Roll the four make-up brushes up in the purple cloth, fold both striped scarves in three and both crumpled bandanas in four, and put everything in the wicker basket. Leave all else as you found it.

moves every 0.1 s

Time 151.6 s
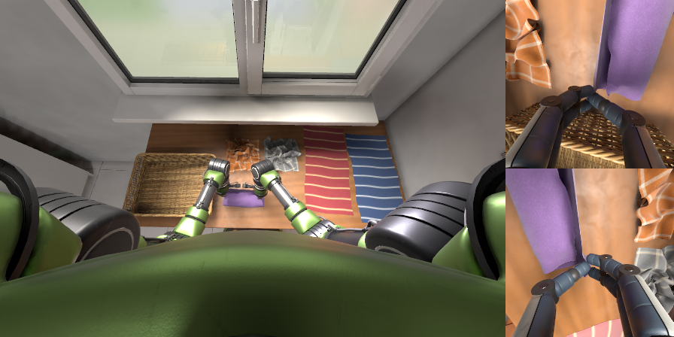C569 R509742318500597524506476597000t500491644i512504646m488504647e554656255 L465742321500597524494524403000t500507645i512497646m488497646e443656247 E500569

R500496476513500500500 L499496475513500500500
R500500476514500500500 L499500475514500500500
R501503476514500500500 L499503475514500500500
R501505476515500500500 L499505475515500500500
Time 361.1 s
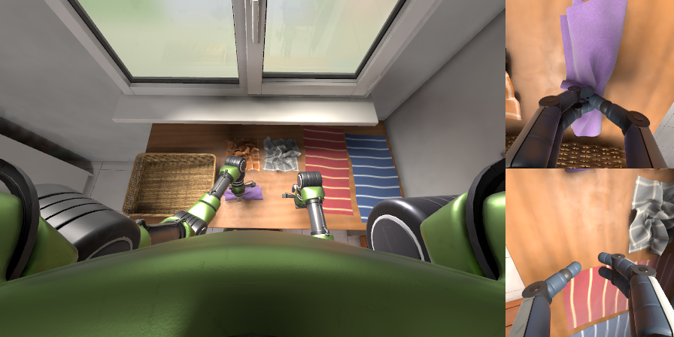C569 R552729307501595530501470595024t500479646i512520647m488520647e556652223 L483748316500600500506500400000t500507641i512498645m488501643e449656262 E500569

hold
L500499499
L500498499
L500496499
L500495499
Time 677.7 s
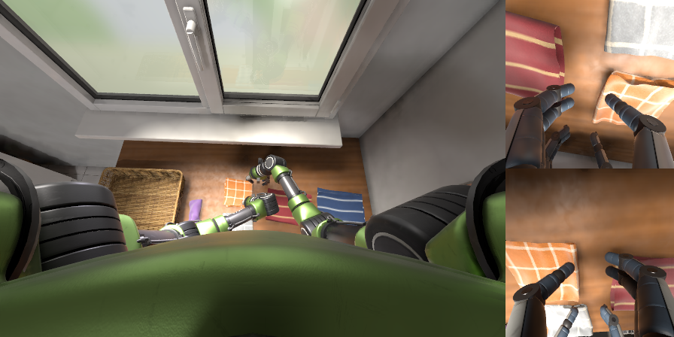C569 R507750331500600494600500497044t500469645i512530646m488530646e552656261 L503750303509597522400508503044t500531646i512470647m488470646e447656254 E500569

R509498498501496500500 L499498496499493499500t500509500i500490500m500490500
R516498498502493500500 L498497495499487498500m500492500
R521497498503491500500 L497496493498483498500
R525496498503488500500 L496496493498479497500
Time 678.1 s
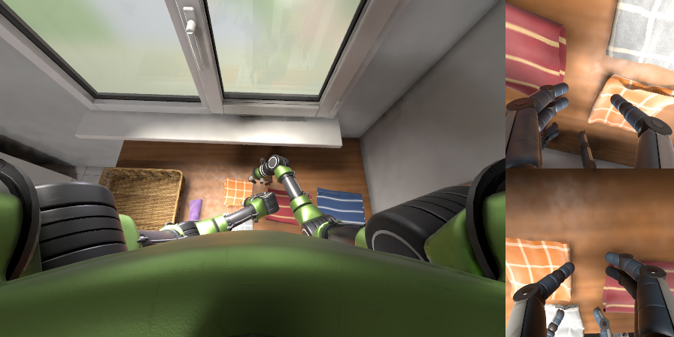C569 R512749331500600496600500504044t500469645i512530646m488530646e553656259 L503749302508597522401510491061t500540646i512461647m488461646e447656254 E500569

R528495498503487500500 L496495492498477497500t500501500
R529495497504487500500 L497495492498476497500
R528495497504487500500 L498495492498476497500
R528495496504487500500 L498496493498477497500
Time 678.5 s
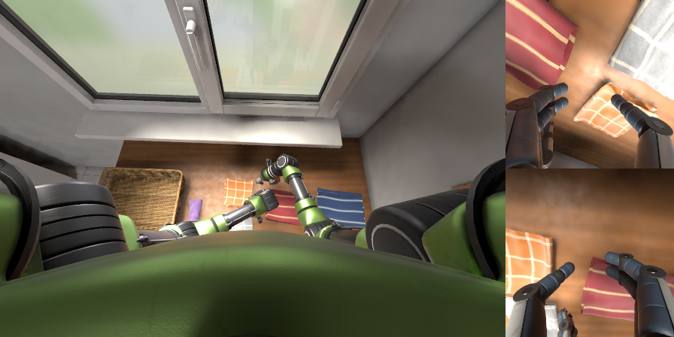C569 R521747330500600501598500519044t500469645i512530646m488530646e554656256 L502748299506597522408513464062t500540646i512461647m488461646e446656254 E500569

R527495497503486499500 L499497493498477496500
R527495497503486499500 L499497494498476496500
R526494497503486499500 L500497494498476496500
R526494495504487498500 L500497495499476496500
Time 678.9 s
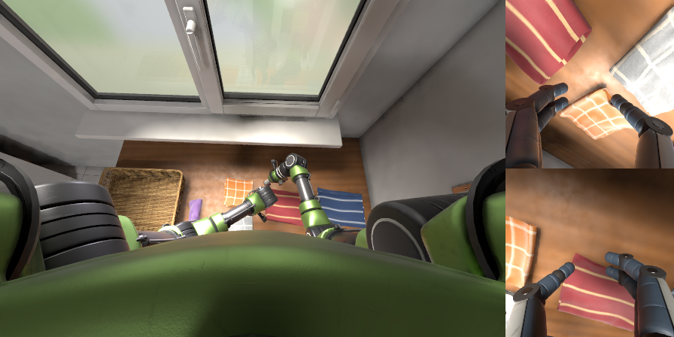C569 R531746330500600505594499535044t500469645i512530646m488530646e555656254 L501747298504598521422516439063t500540646i512461647m488461646e446656254 E500569

R525494494504487498500 L501497494499476496500
R525494493504487498500 L502497494499476496500
R524494493503486498500 L503497495499477496500
R524494492503486497500 L504498495500477496500
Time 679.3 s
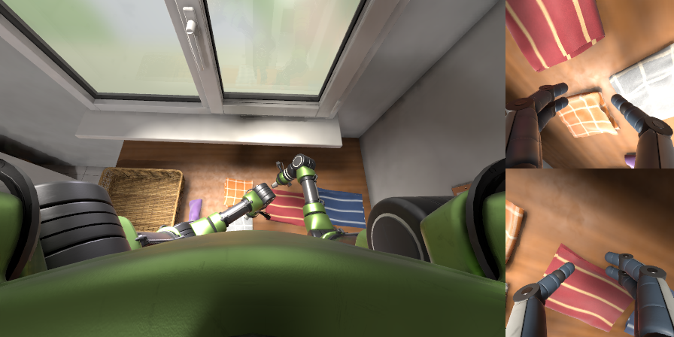C569 R539744328500600510587495549044t500469645i512530646m488530646e555656250 L502746296502598521443518420063t500540646i512461647m488461646e444656253 E500569

R524494491503487497500 L505498495500477496500
R524493491504487498500 L506498495500476496500
R523493491504487498500 L506498496499476495500
R523493491504486498500 L506498497499476495500
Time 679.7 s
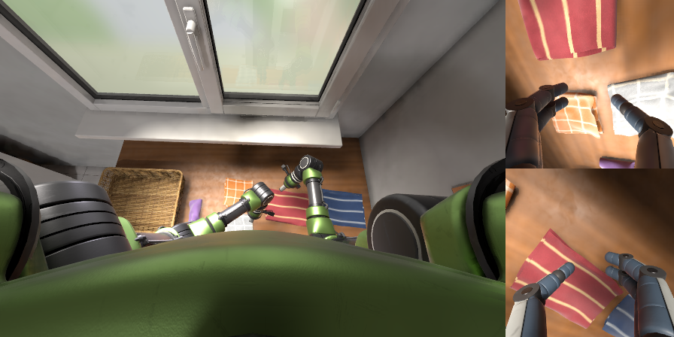C569 R548742325501599514578491562044t500469645i512530646m488530646e554656247 L504745295501598521469520407063t500540646i512461647m488461646e443656252 E500569

R522493490504486497500 L506498497499476496500
R522493490504486497500 L507499498499476496500
R521493490503487497500 L507499498499477496500
R521493490503487497500 L507500499499477496500
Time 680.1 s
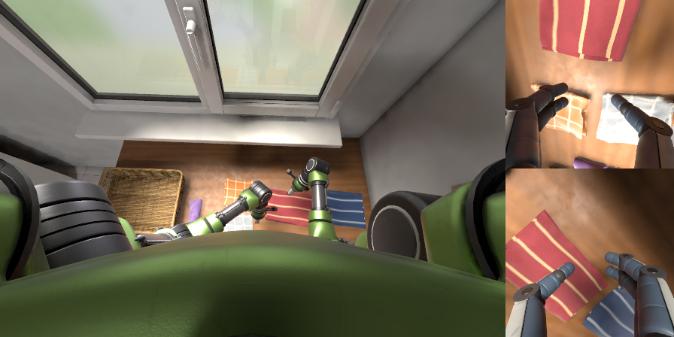C569 R555740322500598519567485573044t500469645i512530646m488530646e553656243 L506745294500598520497520402063t500540646i512461647m488461646e443656252 E500569

R521493491503487496500 L508500499498477496500
R521493490504486496500 L510500500498476496500
R521493490504486495500 L511500500497476496500
R521493489504486495500 L512499500497476495500
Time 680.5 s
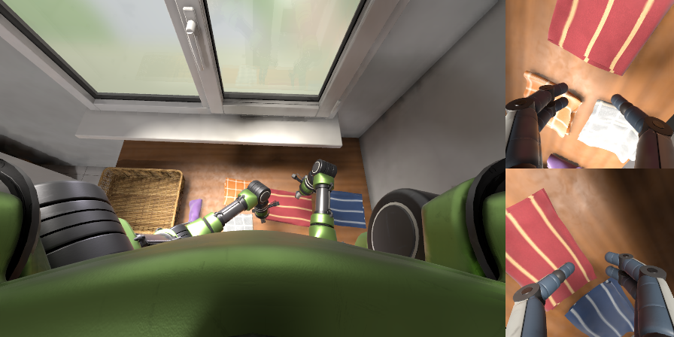C569 R563737319501597524553480582044t500469645i512530646m488530646e552655240 L510745294499599517525517405063t500540646i512461647m488461646e442656252 E500569

R520492489504486496500 L512500500497477495500
R519493489503486496500 L512500500498477496500
R518493489503487496500 L512500500498477496500
R516494490504487496500 L512500500497476496500
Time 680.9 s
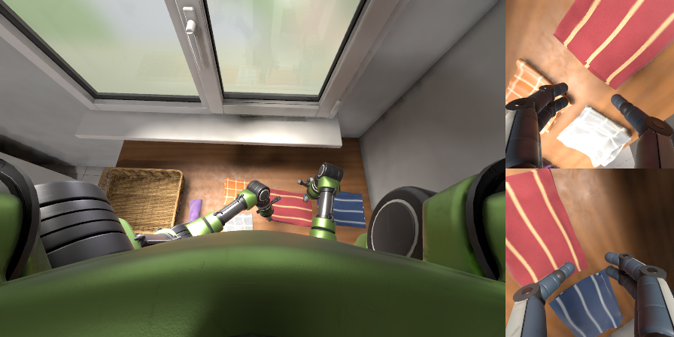C569 R569735316501596528538474589044t500469645i512530646m488530646e550655237 L514745295499599514551512415063t500540646i512461647m488461646e442656252 E500569

R515494490504488496500 L511500501497476496500
R514495490503489496500 L511500501497476497500
R513495491503489495500 L511500502497477498500
R513496491502490495500 L512500502496477498500
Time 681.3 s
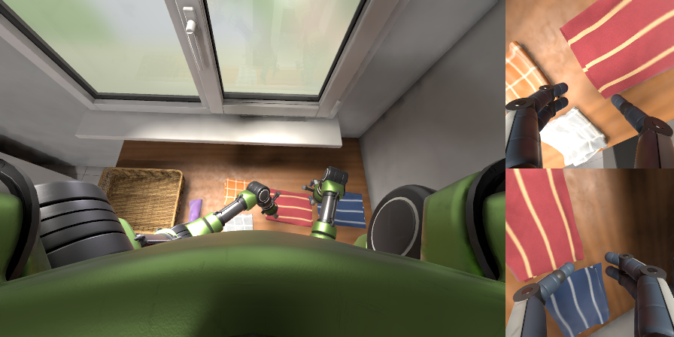C569 R575733313501595532524469592044t500469645i512530646m488530646e547654234 L518745295499600510574507433063t500540646i512461647m488461646e443656252 E500569

R512495491502490496500 L512500503496477498500
R512495491502490496500 L512500503496476498500
R510496490502490496500 L512500503496476499500
R509497491502491496500 L511500503496477499500
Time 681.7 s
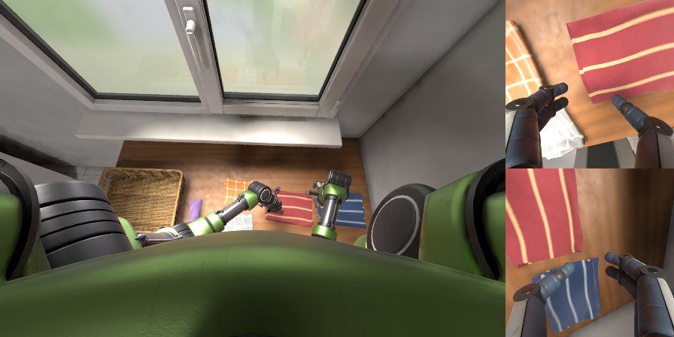C569 R578732311501594534513466593044t500469645i512530646m488530646e545653231 L522745296499600505588503452063t500540646i512461647m488461646e444656253 E500569

R508497492502492496500 L510500504496479499500
R506497494502493497500 L508500503497483499500
R504498495502495498500 L507500502498487499500
R502499497501497499500
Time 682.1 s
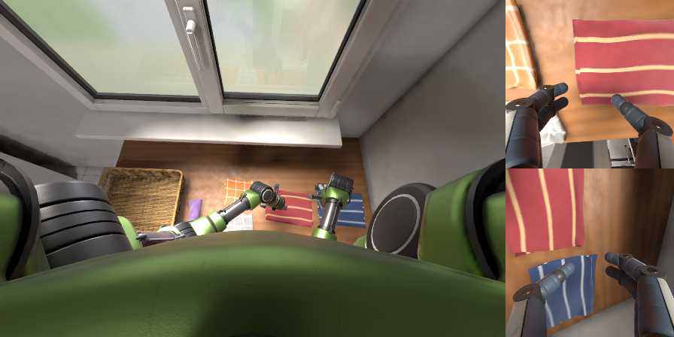C568 R581731308501593537502463593044t500469645i512530646m488530646e543653229 L525745297499600500597501474063t500540646i512461647m488461646e445656254 E500569

R501499498
hold
hold
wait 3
L498500500
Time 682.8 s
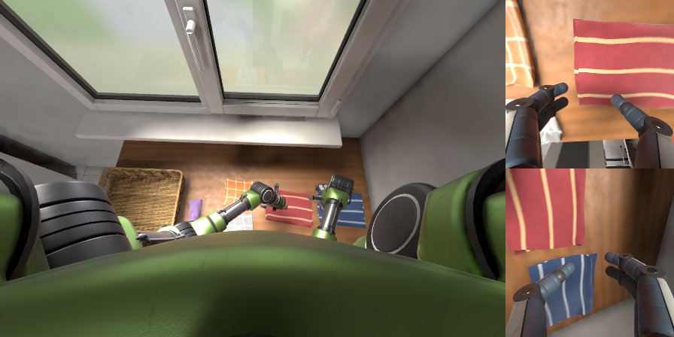C569 R581731308501593537500463593044t500469645i512530646m488530646e542652229 L526746297500600499598500479063t500540646i512461647m488461646e445656254 E500569

hold
hold
hold
hold
B499505500
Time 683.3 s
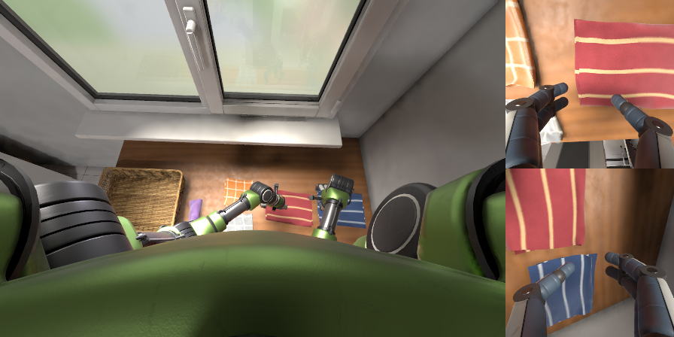C569 R581731308501593537500463593044t500469645i512530646m488530646e542652229 L525746298500600499598500479063t500540646i512461647m488461646e445656254 E500569

B498513499
B496523499
B494532499
B493540499
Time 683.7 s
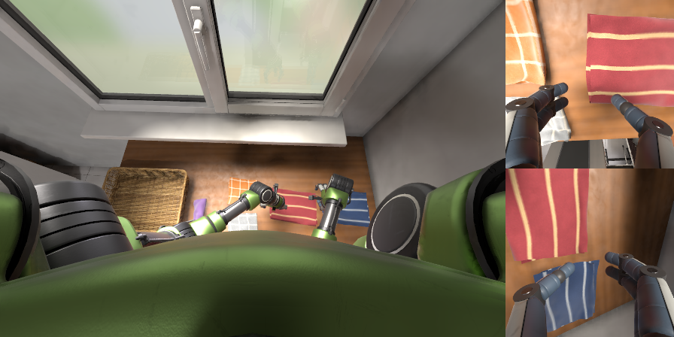C569 R580731308500593537501463593044t500469645i512530646m488530646e538652228 L524746297499600499598501479063t500540646i512461647m488461646e440656253 E500569

B492547498
B491554498
B490559497
B490562497
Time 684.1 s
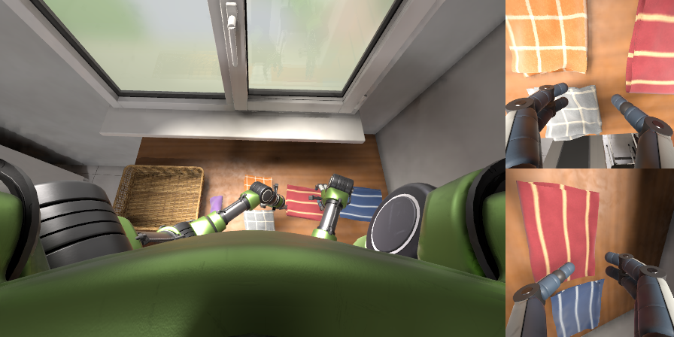C569 R581731308501593537500463593044t500469645i512530646m488530646e542652229 L525746298499600499598500479063t500540646i512461647m488461646e444656254 E500569

B489565497
B489567498
B489567498
B489565497
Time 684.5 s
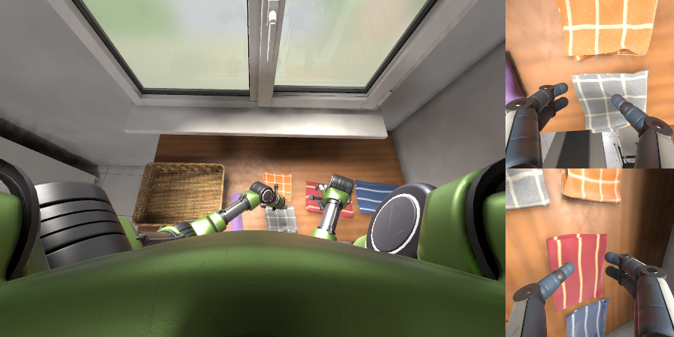C568 R582731308501593537500463593044t500469645i512530646m488530646e542652229 L525746298500600499598500479063t500540646i512461647m488461646e445656254 E500569

B489562497
B490558498
B491553498
B492547498
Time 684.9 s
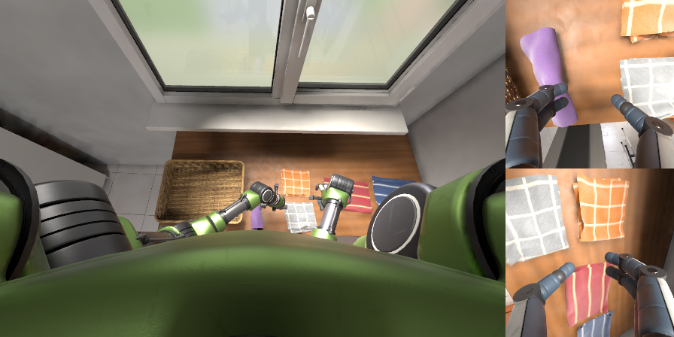C568 R582731308501593537500463593044t500469645i512530646m488530646e541652229 L526746298500600500598500478063t500540646i512461647m488461646e443656254 E500569

B493540498
B495531499
B496522499
B498513500
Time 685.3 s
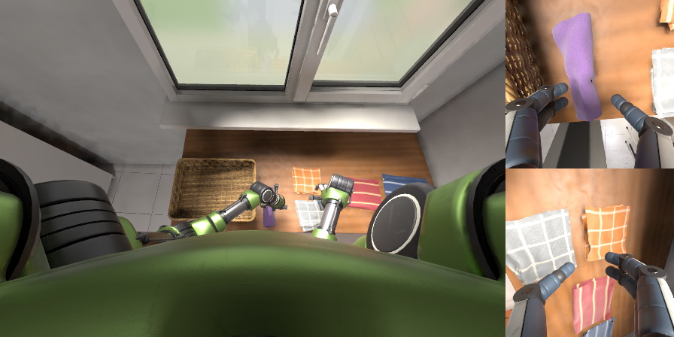C568 R583730308501593537500463593044t500469645i512530646m488530646e544652229 L527746298500600500598500478063t500540646i512461647m488461646e447656254 E500569

R503501500500500500500
hold
hold
hold
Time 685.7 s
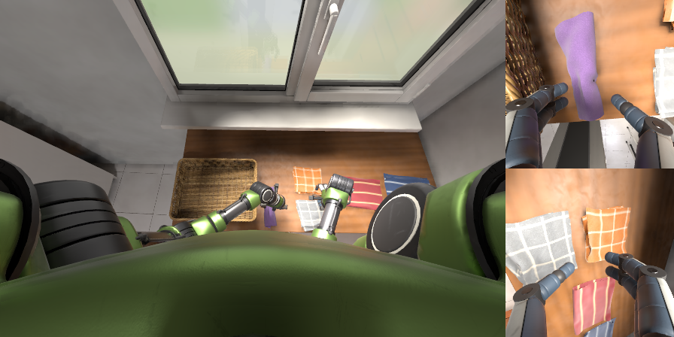C569 R581731308501593537500463593044t500469645i512530646m488530646e542652229 L525746298499600499598500478063t500540646i512461647m488461646e444656254 E500569

hold
hold
hold
L498500500500498500500
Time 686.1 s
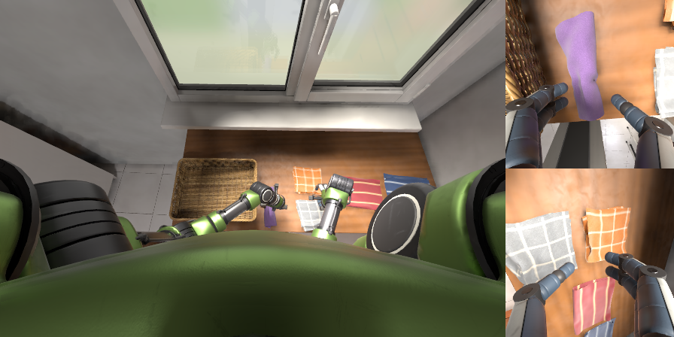C568 R582731308501593537500463593044t500469645i512530646m488530646e543652229 L526746298500600499598500479063t500540646i512461647m488461646e445656254 E500569

L498502500500497500500
L497504500500495500500
L497505500500495500500
L496505500501494500500
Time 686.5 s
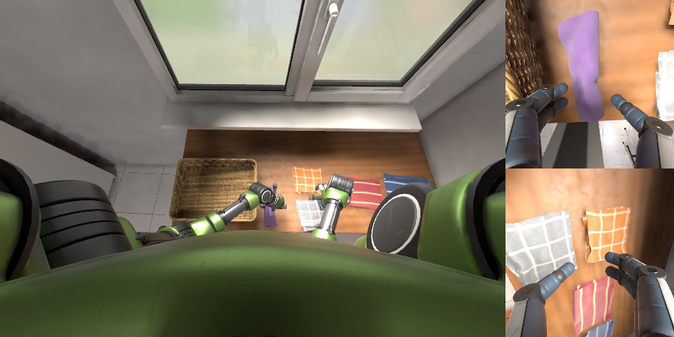C569 R581731308501593537500463593044t500469645i512530646m488530646e542652229 L524747298499600499599500483063t500540646i512461647m488461646e444656253 E500569

L496506500501495499500
L497506499500495499500
L498507500500495500500
L498506500500495500500
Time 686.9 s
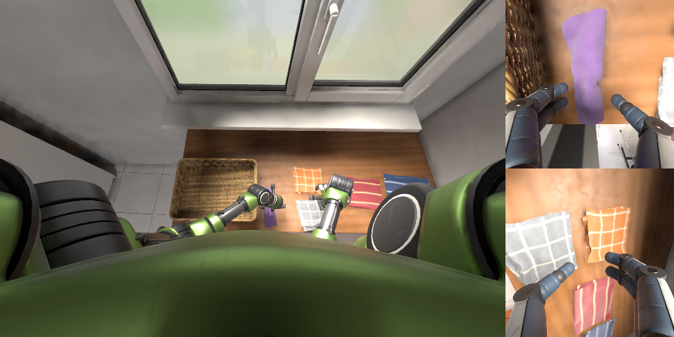C568 R581731308501593537500463593044t500469645i512530646m488530646e543652229 L524749298500600499599500489063t500540646i512461647m488461646e444656253 E500569

L498507500501496500500
L498507499501496500500
L498507499
L498506500500497500500
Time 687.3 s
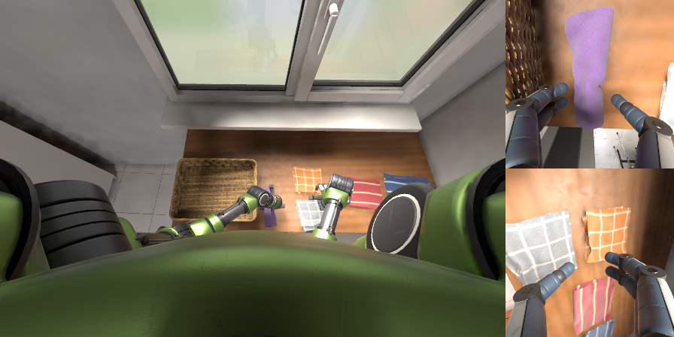C569 R581731308501593537500463593044t500469645i512530646m488530646e542652229 L523752298500600500600500494063t500540646i512461647m488461646e444656253 E500569

L499507500500497500500
L499507500500497500500
L499507499
L499507499500498499500
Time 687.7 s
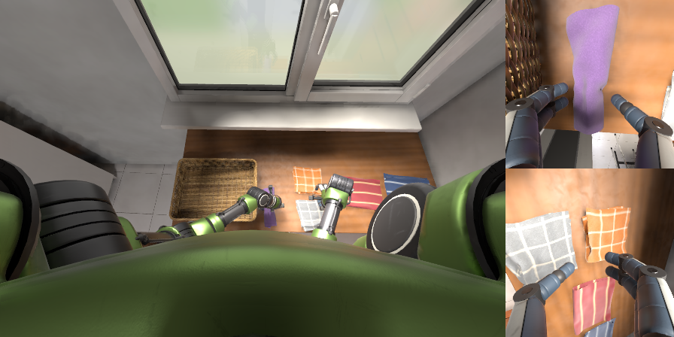C569 R581731308501593537500463593044t500469645i512530646m488530646e542652229 L523754298500600500600500497063t500540646i512461647m488461646e445656253 E500569

L499507499
L499507499
L499507500
L499507499
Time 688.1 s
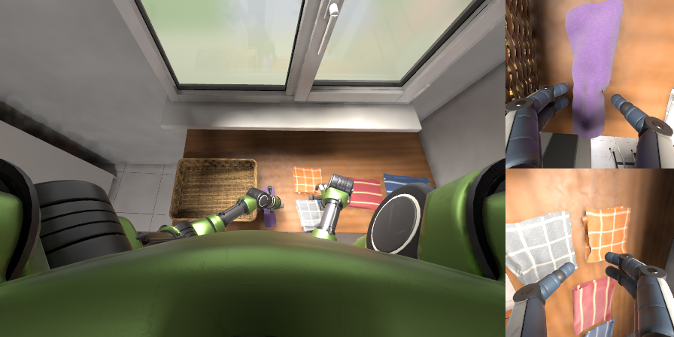C568 R581731308501593537500463593044t500469645i512530646m488530646e542652229 L523757298501600500600499498063t500540646i512461647m488461646e445656254 E500569

L499506499500499500500
L499507499
L500507500
L500507500
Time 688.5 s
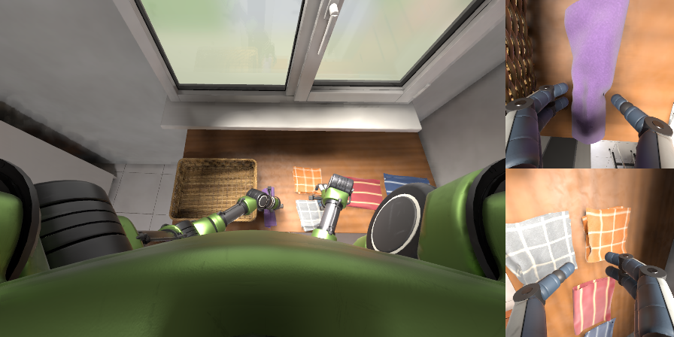C568 R581731308501593537500463593044t500469645i512530646m488530646e542652229 L522759298500600500600500499063t500540646i512461647m488461646e447656255 E500569

L500506500
L499506499
L499505499
hold
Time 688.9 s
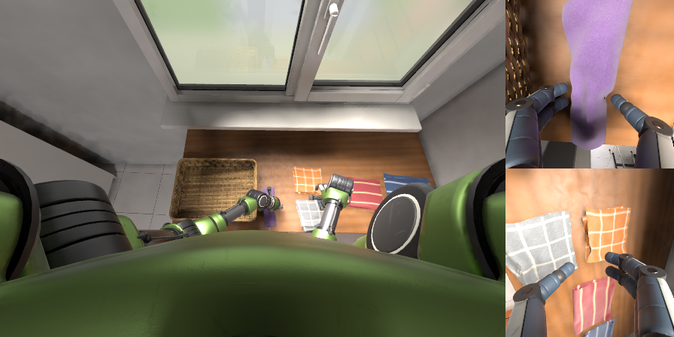C569 R581731308501593537500463593044t500469645i512530646m488530646e542652229 L522761298500600500600500499063t500540646i512461647m488461646e448656256 E500569

hold
hold
Lt500498500i500502500m500502500
Lt500495500i500505500m500505500
hold
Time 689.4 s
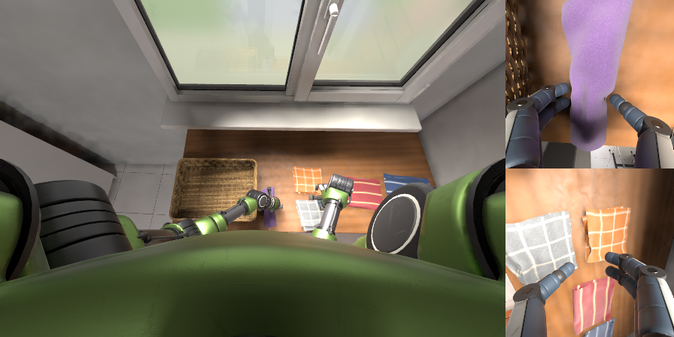C569 R581731308501593537500463593044t500469645i512530646m488530646e542652229 L522762298500600500600500499057t500538646i512463647m488464646e448656256 E500569

Lt500495500i500505500m500505500
Lt500495500i500505500m500505500
Lt500495500i500505500m500505500
Lt500495500i500505500m500505500
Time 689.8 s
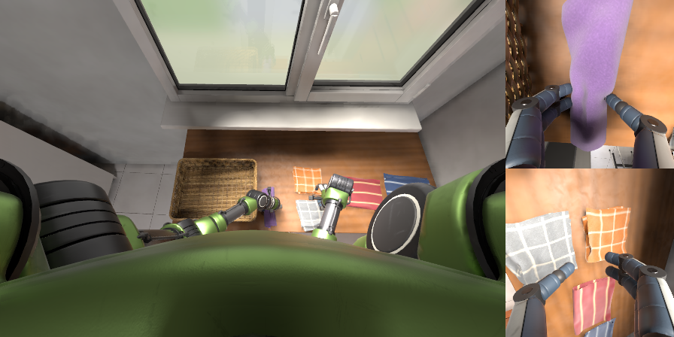C569 R581731308501593537500463593044t500469645i512530646m488530646e542652229 L522762298500600500600500499046t500532646i512469647m488469646e448656256 E500569

Lt500495500i500505500m500505500
L499501500t500495500i500505500m500505500
Lt500500499i500505500m500499500
L500502499t500492498i500506499m500505499
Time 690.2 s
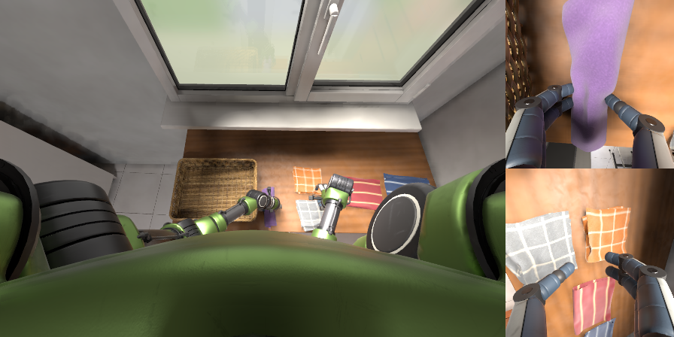C568 R581731308501593537500463593044t500469645i512530646m488530646e542652229 L522762298500600500600500499042t500530646i512471647m488471647e448656256 E500569

L500501499t500482494i500513496m500513496
Lt500472490i500521493m500521494
Lt500472490i500522493m500522494
L500501500m500521494
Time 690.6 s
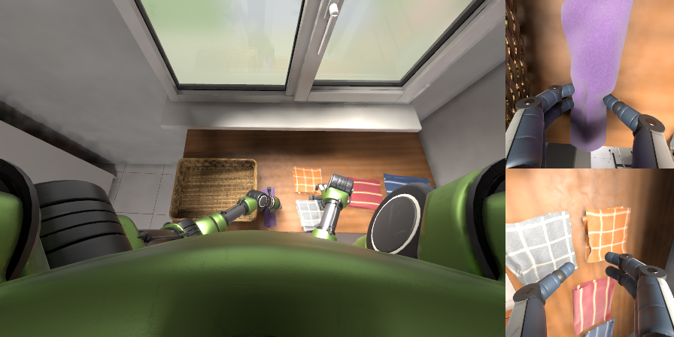C568 R581731308501593537500463593044t500469645i512530646m488530646e542652229 L522762298500600500600500499038t500527645i512472647m488472646e448656256 E500569

Lt500474490
hold
L499501499
hold
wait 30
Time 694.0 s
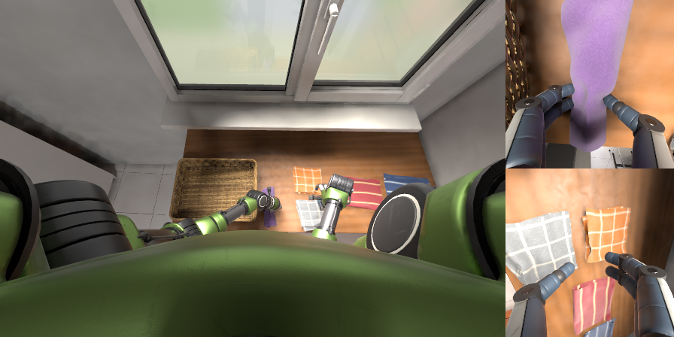C568 R581731308501593537500463593044t500469645i512530646m488530646e542652229 L522762298500600500600500499038t500527644i512472646m488472646e448656256 E500569

L500498500
L500495500
L501491500500499501500
L501488500
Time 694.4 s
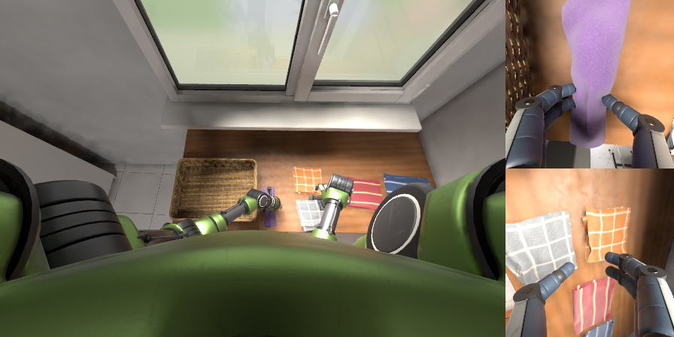C569 R581731308501593537500463593044t500469645i512530646m488530646e542652229 L523761298500600500600500499037t500526644i512472646m488472646e448656256 E500569

L501485500
L500486499t500487496i500514496m500513496
L503483500t500489498i500514496m500513497
L503482500t500491498i500512497m500511497
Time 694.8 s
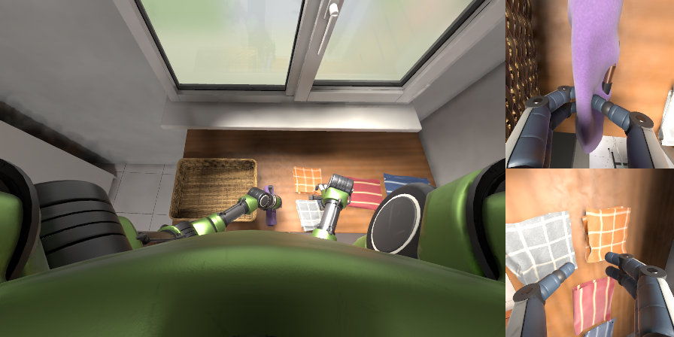C569 R581731308501593537500463593044t500469645i512530646m488530646e542652229 L523755298500600500600500500004t500508639i512486644m488488643e446656254 E500569

L502482500t500489497i500513496m500512497
L501482501t500489495i500513495m500512496
L501482501t500488495i500511496m500512496
L501482501m500512496
